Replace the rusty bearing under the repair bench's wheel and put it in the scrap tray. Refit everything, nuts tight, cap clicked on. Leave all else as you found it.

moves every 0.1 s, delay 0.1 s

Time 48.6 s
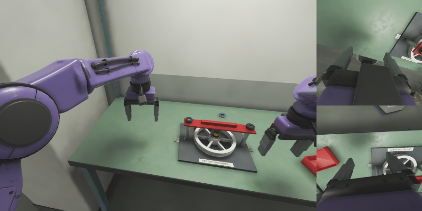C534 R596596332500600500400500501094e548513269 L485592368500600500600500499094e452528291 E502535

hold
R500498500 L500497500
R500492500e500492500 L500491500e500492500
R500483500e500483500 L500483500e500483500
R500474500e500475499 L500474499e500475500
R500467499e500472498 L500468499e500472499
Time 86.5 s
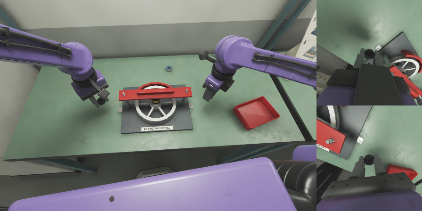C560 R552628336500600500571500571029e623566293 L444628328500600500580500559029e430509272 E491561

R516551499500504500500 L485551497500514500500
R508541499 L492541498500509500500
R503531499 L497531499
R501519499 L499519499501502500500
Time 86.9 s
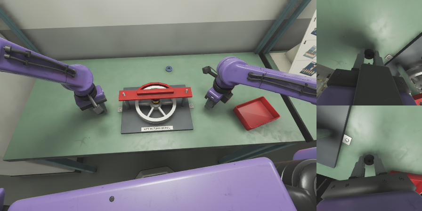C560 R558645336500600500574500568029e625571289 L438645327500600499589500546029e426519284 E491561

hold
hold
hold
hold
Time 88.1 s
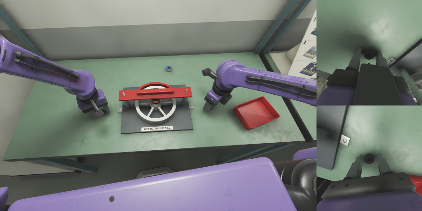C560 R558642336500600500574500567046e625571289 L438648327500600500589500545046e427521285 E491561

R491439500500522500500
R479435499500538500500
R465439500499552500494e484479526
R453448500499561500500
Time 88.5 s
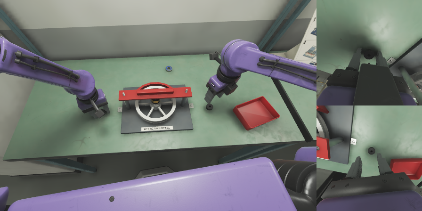C560 R552622336499600501593500537040e624565291 L438648327500600500589500545046e427521285 E491561

R446459500499564500500
R441469500499566500500
R439477499499567500500e455464539
R437484499500567500500e451463535
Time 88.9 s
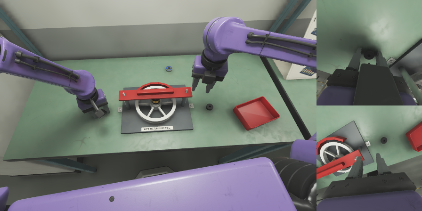C560 R536611336500600500597500474040e616557301 L438648327500600500589500545046e427521285 E491561

R435489499500566500500e445464532
R433494500500565500500e440464527
R434499500500559501500e439470523
R439503500500550501500
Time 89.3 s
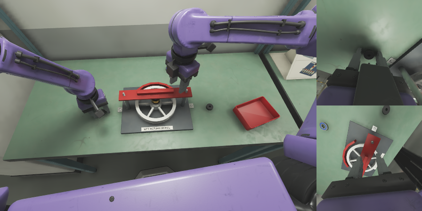C560 R512608335501600500546499411040e592542314 L438648327500600500589500545046e427520285 E491561

R451509500500539501500
R465515500500527501500
R479521500500517501500
R490527500
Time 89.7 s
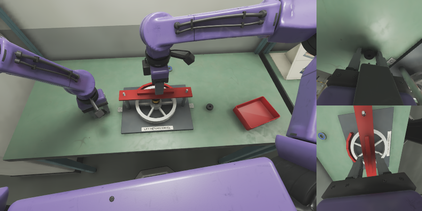C560 R500611335501600500512500401040e581538317 L438648327500600500589500545046e427520285 E491561

R496524500
R499516500e499509505
Re501506503
hold
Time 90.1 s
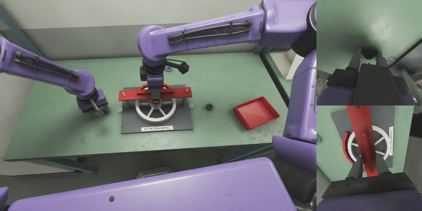C560 R498618335500600500507500400040e577541319 L438648327500600500589500545046e427521285 E491561

hold
hold
hold
R499500499500499500460
hold
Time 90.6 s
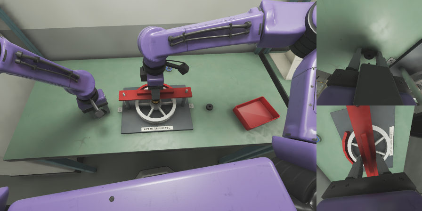C560 R498618335500600500508500400040e577541319 L438648327500600500589500545046e427521285 E491561

hold
hold
R500498500 L500497500
R500487500 L500486500
R501474500 L500472500
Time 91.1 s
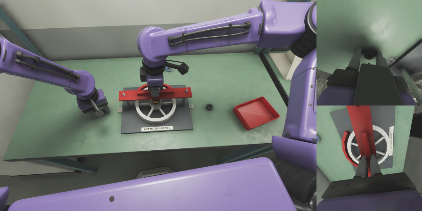C560 R497618335500600500508500400013e577541319 L438648327500600500589500545046e427521285 E491561

R505464503 L502455500
R512462508e513488490 L506441500
R526472519e523498491 L517434501
R541486530e531507492 L530433503499500500494
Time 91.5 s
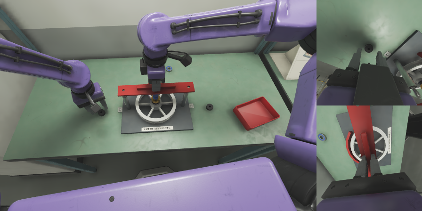C560 R500607337500600500508500400013e581537316 L439633327500600501589499545046e426511274 E491561

R553503539e537515492 L546441506
R560514544e538521493 L560453508
R561523545e536525493 L571469508
R561529545e532527494 L576483509
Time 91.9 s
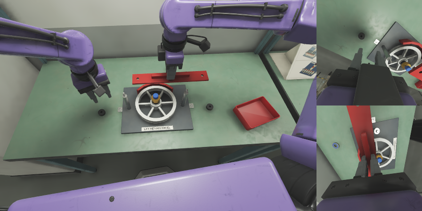C560 R516607349499600499509499400013e593543314 L454614329500600500589500545040e433506268 E491561

R560534544501500499500e528528494 L578496509
R559536544 L578506509
R558539543 L573514508e537519524
R556542541 L565519506e529523526
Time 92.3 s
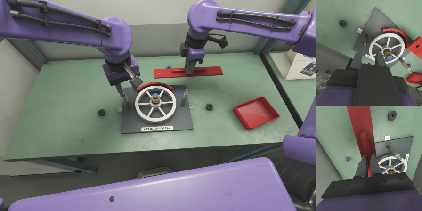C560 R535618364500600499509499400013e601552313 L479612333499600500589501545040e448510273 E491561

R552544539 L552522505e519523526
R547545535 L539523504e513522523
R539544530 L523525503e508519519
R531541523 L511526502e503516517
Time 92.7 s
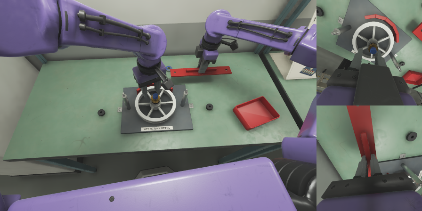C560 R552633377500600499509499400013e603560313 L496619335500600499589501545040e453517281 E491561

R519535515 L503519501e500510511
R510528508 L501511500e499505506
R503518503 L500504499e499502502
hold
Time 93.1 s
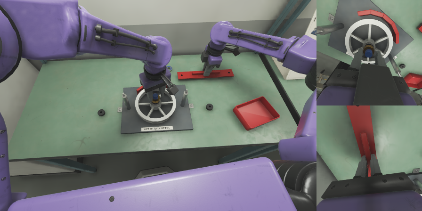C560 R559645382500600500509500400013e602565314 L498625335500600500589500545040e453520284 E491561

hold
hold
hold
L499500501
R500501500500500500527 L499500501500500500460
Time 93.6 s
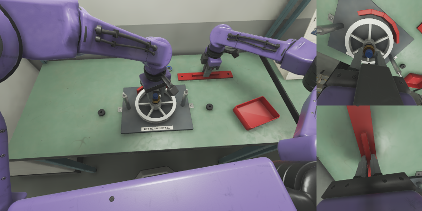C560 R559646382500600500509500400013e602565315 L498625335500600500589500545040e453520284 E491561

hold
hold
hold
R500498501
R500487501 L500498500
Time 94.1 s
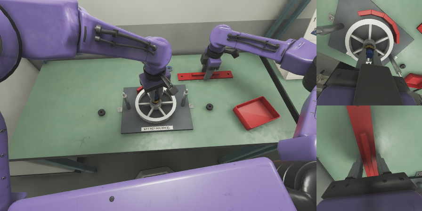C560 R559646382500600500509500400040e602565315 L498625335500600500589500545020e453520284 E491561

R498475500500502500500 L500495500
R492464494500510500500 L500493500
R484459487500522500500 L500490500
R470460476500537500500e501476495 L500486500
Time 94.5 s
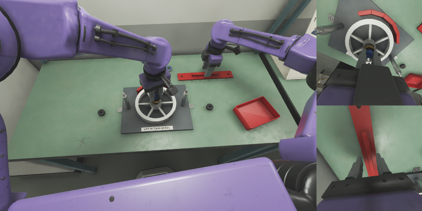C560 R558638381500600500503500400040e603560313 L497625334500600499589500545020e453519284 E491561

R457463468500550500512e496473497 L499479500
R450471463499559500500e491472499 L497476500
R448477462499564500500e485469501 L491471502
R449482461499566500500e481467501 L474470505
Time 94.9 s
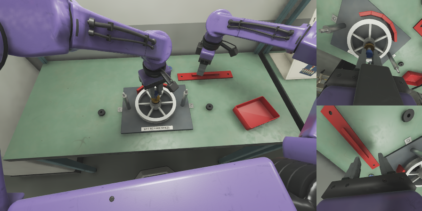C560 R545627372500600501449500414052e601551313 L497618335500600500589500545020e451516281 E491561

R449484461499566500500e476465501 L454475508
R449486461500567500500e472464501 L436488511
R449488462500567500500e467463500 L425501513
R448490462499567501500e462461498 L421514514
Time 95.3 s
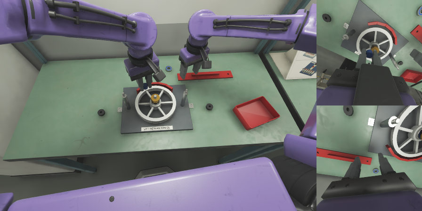C560 R528621359500600501404501472052e592539313 L482611338501600500589499545020e438513279 E491561

R448491461499566501500e456461496 L421524515
R447493460499563501500e451462493 L425534514
R448495460500559500500e449466491 L429542512
R453499464500549500500 L436551510
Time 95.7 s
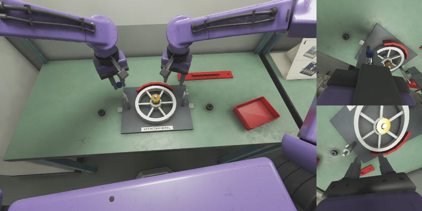C560 R511618345500600500410500544052e577526311 L457619342501600499589500545020e425517281 E491561

R460503470500538501500 L446556509
R472512480500525501500 L460557507
R484520488500515501500 L474553506
R493527494 L486544504e496525518
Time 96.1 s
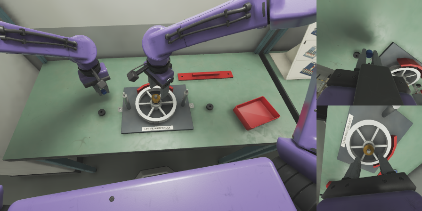C560 R499620336501600501437500577052e564521309 L440637345501600499589500545020e419526288 E491561

R498529498 L494535502e498520514
R500521499500501500500 L498521501
hold
L500503499
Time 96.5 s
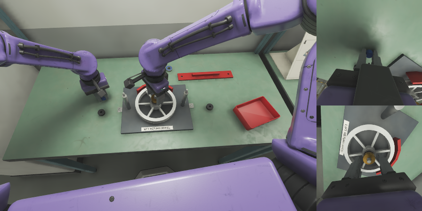C560 R498628335500600500440500580052e561524310 L437647346500600500589500545020e418531291 E491561

hold
hold
hold
R500500501500506500500
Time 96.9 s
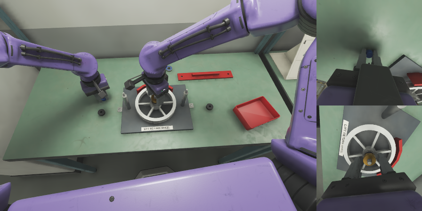C560 R498629335500600500440500580052e561524311 L437648346500600500589500545020e418531291 E491561

R500501501500512500460e498499499 L500501500500500500520
R500501500500512500460
R500500500500507500460
hold
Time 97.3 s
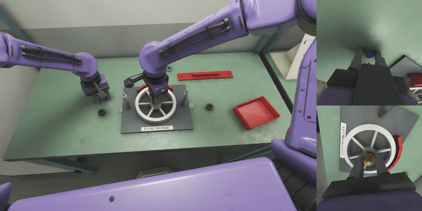C560 R498629335500600500449500586035e560523310 L437648345500600500589500545040e418532291 E491561

R500500500500497500500
R500500500500476500500
R500500500500452500500e517517513
R500500500500432500500
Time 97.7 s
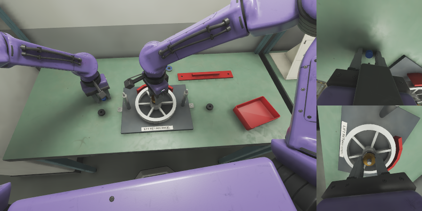C560 R498629335501600501432500574035e562525312 L437648346500600500589500545040e418532291 E491561

R500500500499424500500e526529519
R500500500499421500500
R500500500499421500500e522532516
R500500500500421500500
